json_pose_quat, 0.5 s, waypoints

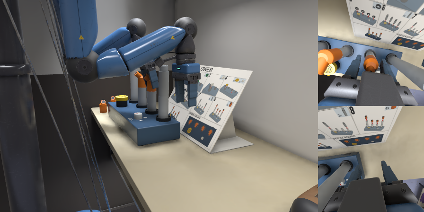R 385 -276 167, 5 -1 -100, -2 -100 1, 60. L 372 -47 193, 28 -1 -96, -4 -100 0, 58. Base. Camera -45 -890 330, 46 86 -24, 88 -47 1
{"right": {"position": [0.385, -0.276, 0.167], "rotation": [0.005, 1.000, -0.009, 0.024], "gripper": 0.060}, "left": {"position": [0.372, -0.047, 0.193], "rotation": [0.002, 0.990, -0.019, 0.143], "gripper": 0.058}, "base": [0.000, 0.000, 0.000]}

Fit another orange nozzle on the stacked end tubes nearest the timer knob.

{"left": {"position": [0.374, -0.042, 0.281], "rotation": [0.047, 0.979, -0.017, 0.200]}}
